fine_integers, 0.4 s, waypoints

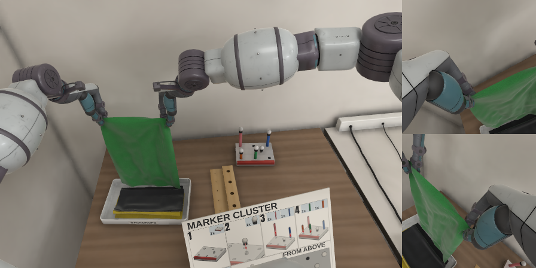R 776 206 342, -8 19 -98, 98 17 -5, 0, tips 22 51 151, 31 69 154, 6 67 153. L 831 419 364, -6 -19 -98, -96 27 0, 0, tips 19 -49 153, 29 -63 155, 6 -60 154. Base. Camera 28 240 931, 73 -14 -66, -24 -97 -6
77563,20623,34185,-19071,-22495,-1372,0,2219,5141,15147,3100,6876,15397,591,6713,15256,83089,41863,36369,17973,-23699,1816,0,1874,-4893,15340,2915,-6341,15512,601,-5981,15399,0,0,0

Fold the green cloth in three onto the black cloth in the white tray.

80507,19754,36364,-19065,-22451,-1312,0,2444,6898,14454,2967,5645,14859,620,6285,15058,86054,40997,38631,17976,-23699,1884,0,2388,-7413,14367,2875,-4409,14698,660,-5333,14999,1,-7,0
